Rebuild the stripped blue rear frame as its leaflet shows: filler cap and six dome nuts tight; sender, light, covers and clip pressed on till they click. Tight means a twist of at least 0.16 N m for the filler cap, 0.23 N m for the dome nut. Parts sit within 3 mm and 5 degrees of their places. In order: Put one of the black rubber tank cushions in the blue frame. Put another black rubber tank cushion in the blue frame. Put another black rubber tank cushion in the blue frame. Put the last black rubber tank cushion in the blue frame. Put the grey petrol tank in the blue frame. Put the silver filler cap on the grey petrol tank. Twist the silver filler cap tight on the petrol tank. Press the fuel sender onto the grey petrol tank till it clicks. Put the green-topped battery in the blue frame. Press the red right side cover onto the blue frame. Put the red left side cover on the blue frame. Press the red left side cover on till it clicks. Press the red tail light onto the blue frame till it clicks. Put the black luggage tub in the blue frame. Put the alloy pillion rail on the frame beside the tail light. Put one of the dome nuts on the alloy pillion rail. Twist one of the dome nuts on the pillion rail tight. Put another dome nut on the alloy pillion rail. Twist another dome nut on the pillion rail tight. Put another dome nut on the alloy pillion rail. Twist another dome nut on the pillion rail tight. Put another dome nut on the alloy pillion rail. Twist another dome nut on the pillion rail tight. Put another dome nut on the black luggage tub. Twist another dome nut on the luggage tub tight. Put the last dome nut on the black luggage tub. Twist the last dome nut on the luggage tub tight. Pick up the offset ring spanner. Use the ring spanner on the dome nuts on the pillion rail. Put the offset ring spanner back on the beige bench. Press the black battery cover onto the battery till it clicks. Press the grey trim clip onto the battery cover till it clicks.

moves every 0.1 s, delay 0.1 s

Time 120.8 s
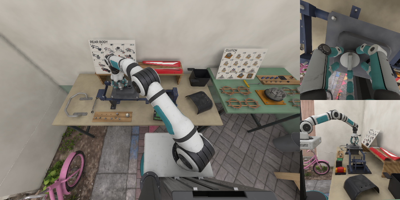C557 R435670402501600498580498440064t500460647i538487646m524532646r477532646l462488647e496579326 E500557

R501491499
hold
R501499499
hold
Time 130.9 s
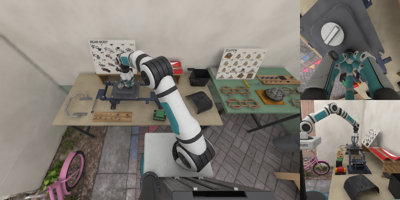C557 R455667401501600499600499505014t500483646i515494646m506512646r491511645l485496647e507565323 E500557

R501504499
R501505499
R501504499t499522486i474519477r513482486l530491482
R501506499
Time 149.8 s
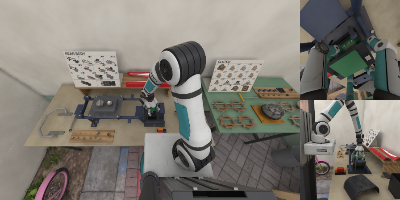C557 R506695356515599500599485500070t500454646i562479646m525534646r476533646l440479646e522545309 E500557

R503497499500501502500m496465486r503465486l549511486
R503497498500500502500
hold
hold
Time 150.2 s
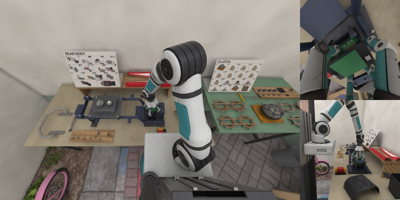C557 R507696355513599500599487500070t500454646i562479646m524534646r475533646l440479646e522545310 E500557

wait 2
R501495500
Ri450512485m497466486r504466486l550511485
R500497500
R500499500
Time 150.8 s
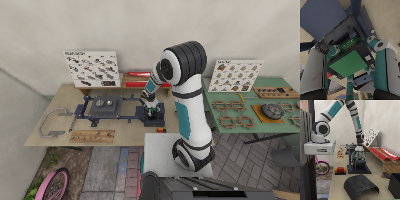C557 R507696356513599500599487500070t500454646i561479646m525534646r475533646l440479646e522546310 E500557

R501500499i451512486r503466487l549511486
R501500499
R501499499
hold
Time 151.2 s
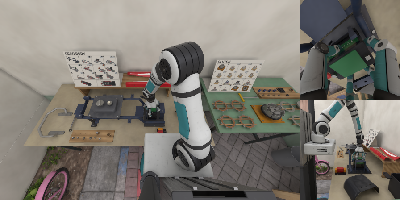C557 R507698356513599500599487500070t500454646i561479646m525534646r475533646l440479646e522546311 E500557

Rm497466487r503467487l550511485
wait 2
R500500499
R500505499
R501506499
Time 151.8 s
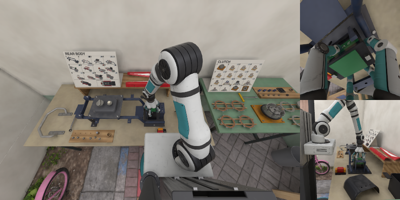C557 R507700356513599500599487500070t500454646i562479646m525534646r475533646l440479646e521548313 E500557

R501503499
R501501499i451511486l550510486
R500499499
Ri450511485m497467487
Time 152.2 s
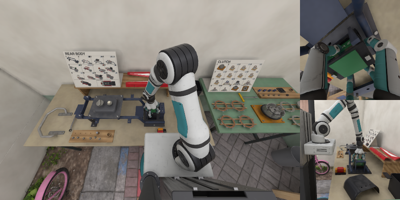C557 R507703356514599500599486500070t500454646i561479646m524534646r475533646l440479646e520550314 E500557

hold
R501497499500499501500
Ri451510486r503467488l550510485
R501497499500500501500
Rt500515496i476504498m501491498r499492498l525504498
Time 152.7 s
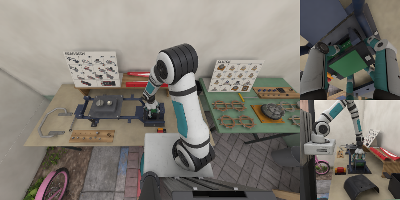C557 R507703356513599500599487500070t500454647i561479646m524534646r475533646l440479646e520549314 E500557

Rt500486499i509497500m505507500r495507500l491497500
Rt500481499i511497500m507510500r493509500l489496500
R500498499t500479498i513497499m508510500r492509500l487496499
R501503499t500497500i504499499m502503500r498503500l495499499
R501504499t500509501i496502500m498497501r502498501l503502500
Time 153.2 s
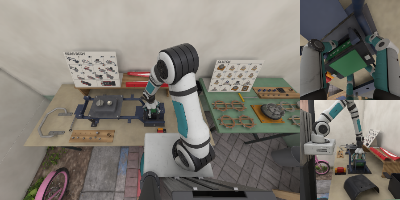C557 R507702356513599500599487500098t500434645i573476646m531543646r468542646l428475647e520550315 E500557

Rt500512501i494502500m496495500r504496500l506503500
Ri495502500m496495500r503497500
Rm498497500
Rl501501500
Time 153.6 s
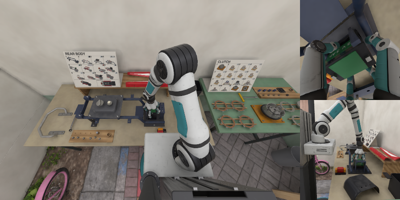C557 R507703356513599500599487500083t500446646i567478646m527538646r472538646l433478646e520550315 E500557

Rt500501500m500500501
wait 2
R501484499
R501468499
R501453499
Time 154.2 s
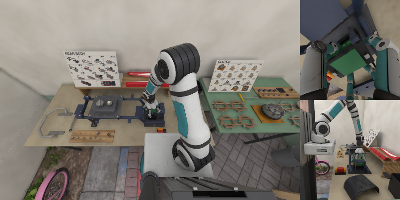C557 R507699356513599500599487500082t500447646i566478646m527538647r472538646l434478646e521549313 E500557

R501446499
R501441500
R500442502500498500500
R499449511499494500500
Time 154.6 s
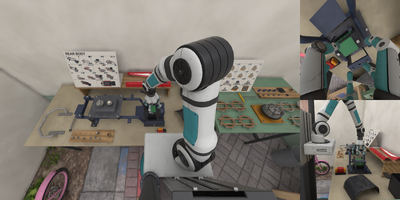C557 R507676356512599501599488500082t500447646i566478646m527538647r472538646l434478646e528538299 E500557

R497460522499488500500
R494475537499480501500
R493487548499474501500
R492495556500470501500
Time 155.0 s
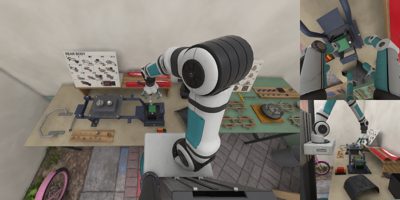C557 R505662368511599502597489523082t500447646i566478646m527538647r472538646l434478646e532535294 E500557

R491498559501468501500
R491499560501468501500
R491499559501468501500
R492499558502468500500
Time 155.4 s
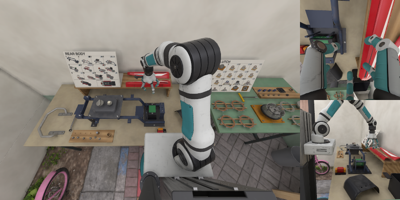C557 R501661394507600506576490564082t500447646i566478646m527538647r472538646l434478646e528542308 E500557

R492499555502469500500
R493499546502474500500
R495499535502480500500
R498498519502489500500
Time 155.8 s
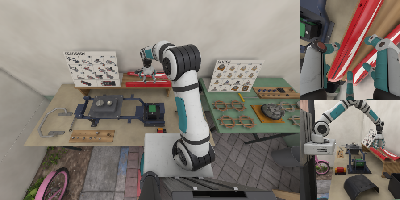C557 R497661416504599510544489589082t500447646i566478646m527538647r472538646l434478646e526553321 E500557

hold
hold
hold
Ri500500501m501500500
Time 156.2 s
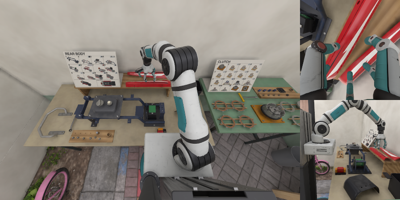C557 R497661419504599512538488592082t500447646i566478646m527538647r472538646l434478646e525556324 E500557

Rt500495502i506498500m504505501r497505502l493498500
Rt500486503i522493497m511516503r490514503l477493497
R501499499t500471502i533489491m520527502r481527502l466489491
Rt500470499i534489487m520527499r480527499l468490488
Ri526492485m512517497r487518497l475492485
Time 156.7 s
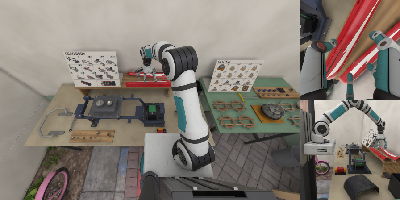C557 R497661419504599512538488592117t500431650i587472644m539553650r462552650l412471644e525556324 E500557

Rm507510497r493510497
Rt500497499
hold
R501497499t500502499m500499499r501499499
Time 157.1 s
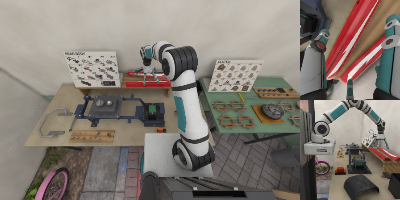C557 R497661419504599512538488591158t500411647i612464630m552572647r448572647l388464630e525556324 E500557

R501484500502498501500t500506500m497496500r503495500
R500469500504497502500t500509500m495494500r505493500
R500454500506496502500t500510500m494493500r506492500
R500446501507496502500t500509500m494492500r506492500
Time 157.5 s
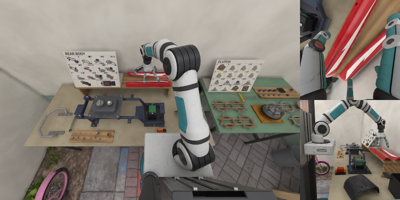C557 R497653419502599516536485592148t500418647i613464629m549567647r452566647l388464629e527551319 E500557

R500440502508495502500t500507500m494492500r506492500
R500438502509495502500t500505500m495492500r503496500
R500437502509495502500t500505500m498497500r503496500
R500439502509495502500t500505500m498497500r502497500
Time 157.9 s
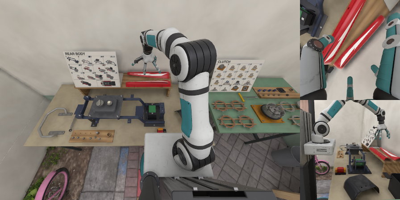C557 R496631421498596526531476592128t500427647i613464629m542558647r458558647l388464629e530544311 E500557

R500442503509495501500t500499500i500500501m498498500r502497500
R499449506509494501500t500511500i497501503m491488500r509488500l504501503
R498468509506494500500t500499500i499500500m500499500r500499500l499500500
R498490512502495499500t500500499m500500499r500501500
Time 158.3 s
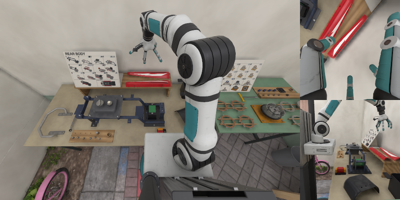C557 R495604424493592540523463590111t500435647i611464631m537551647r464550647l389464631e532539303 E500557

R497517514498495497500i504499496m504505499r496505499
R498538514495495496500i504499496r498503500
R499552513493495496500
R500556511493495496500
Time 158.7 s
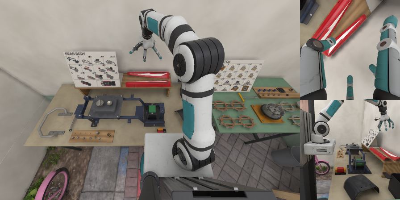C557 R494611429494593536515465593119t500432646i609465633m540554646r461554646l387464629e530543310 E500557

R501559510493495496500
R501559510493496496500
R501559510493496497500
R500557510493496497500
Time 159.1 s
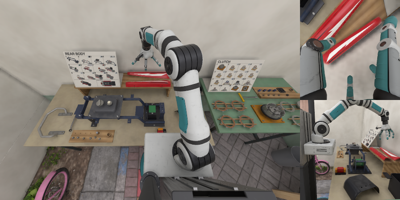C557 R494637434498597525507475597120t500432646i609465633m540555646r460555647l387464629e526555323 E500557

R501551509495497498500
R501543507496497499500
R501531504
R501521503500499500500
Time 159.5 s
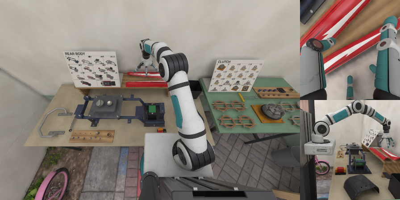C557 R494659438500599516501484599120t500432646i609465633m540555646r460555647l387464629e524569334 E500557

R501513501
R501508500
R500503500
hold
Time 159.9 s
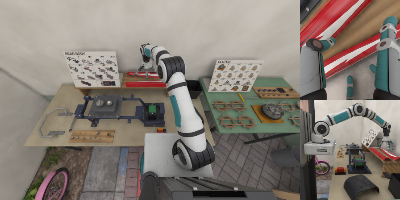C557 R494667439500599515500485599120t500432646i609465633m540555646r460555647l387464629e523573336 E500557

hold
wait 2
Rt500526500i506498494m497496500r503496499l499499498
Rt500525501r503496500
Rt500524500l500500499
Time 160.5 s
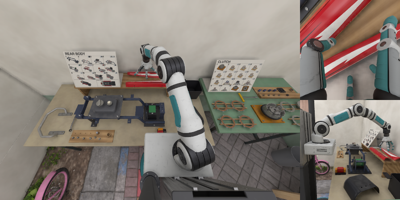C557 R493667439500599516500484599115t500438647i609465632m540554646r461554647l387463629e523573336 E500557

Rt500512499i506498494l502501501
hold
Ri505498494
Rt500501500
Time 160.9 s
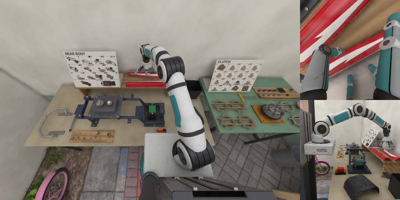C557 R493667439500599516500484599094t500463647i614463628m537551646r463551647l390464630e523573336 E500557

Ri503499497
Ri504499495l498499499
Ri504499496
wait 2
R503505500i500500499
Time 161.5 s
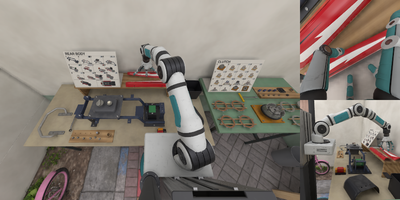C557 R493667439500599516500484599093t500463646i617462625m537551646r463551647l388463629e523573336 E500557

R505512502500501500500
R504515501i497501502
R502514500i497501503
R501511499
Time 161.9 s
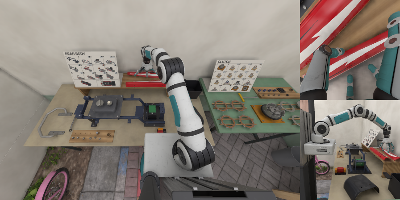C557 R494671440500599515501485599093t500463646i613463628m537551646r463551647l388463629e523576338 E500557

R501510499
R501507499
R501505498
R501502498
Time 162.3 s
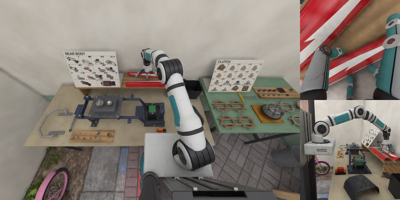C557 R494676440500599516501484599093t500463646i612464629m537551646r463552647l388463629e523578339 E500557

hold
Rr500498499
Rm500499501
Rt500501500i501500500m500499500r499500500l499500500
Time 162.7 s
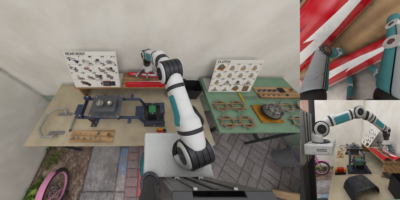C557 R494677440500599516501484599093t500463646i612464629m537552646r463551646l388463629e523578339 E500557

Rt500505500
Rt500508500
Rt500510500
Rt500511500
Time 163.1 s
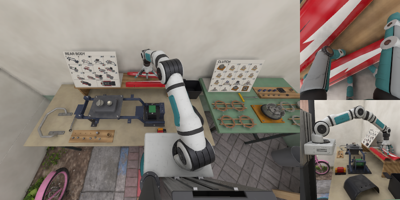C557 R494677440500599516501484599089t500470647i613464629m537551646r462552646l387463629e523578339 E500557

Rt500504500m499499500r501499500
Rt500506496i498500501m494491500r506492500l501500501
Rt500516489i496501504m486480498r514481498l504501504
Rt500526482i494502505m480472494r520473495l507502506
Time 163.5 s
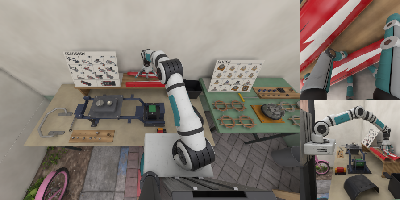C557 R494677440500599516501484599077t500479644i611464631m534548646r465548646l388464630e523578339 E500557

Rt500520487i494502505m484477495r516478496l507502506
Rt500524486i494502505m483475494r516476494l506502505
Rt500525485i494502505m483475493r516475494l506502505
Ri494502504l506502505
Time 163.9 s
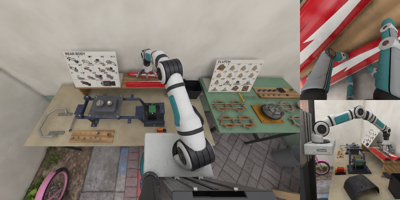C557 R494677440500599516501484599074t500479644i605466636m533546647r467547646l395466636e523578339 E500557

Ri494502504m483475493
Ri494502504m484475493r515475494l502501501
R501498498i494502504
R501487497l502501501
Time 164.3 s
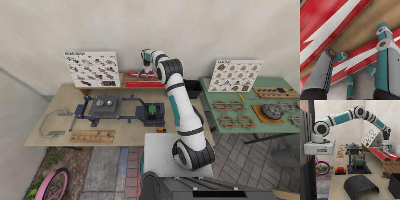C557 R494677440500599516501484599073t500479645i598468641m533545646r467546646l401468640e523578339 E500557

R501473495l504501503
R501458493t500526483r514476494l505502503
R501450491l503501501
R501445491r513475494l499500499
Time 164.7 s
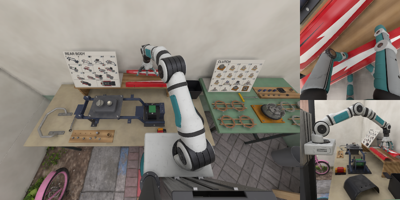C557 R494665438500599516501484599073t500478645i594470643m533544646r468546647l405469643e523572336 E500557

R501445490m485476494l502500501
R501444490l504501502
R500445490
R498450486501500500500
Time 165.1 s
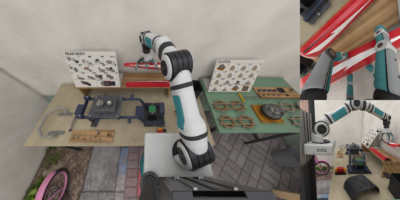C557 R494641434500599516501484599073t500478645i594470643m533544646r467545647l407470644e525562329 E500557

R494458480503500500500l502501501
R488469471506500500500
R482480464509500500500
R478490457511500500500m486476493r512475493l502500500
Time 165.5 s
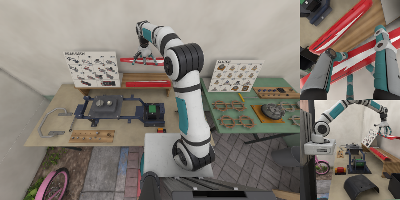C557 R490626425500598522501478598073t500478645i594470643m533544646r467545647l410471645e526551318 E500557

R474496452512500500500
R473499450512500500500
R473499450513500500500t500526484r512475494
R473499450513500500500
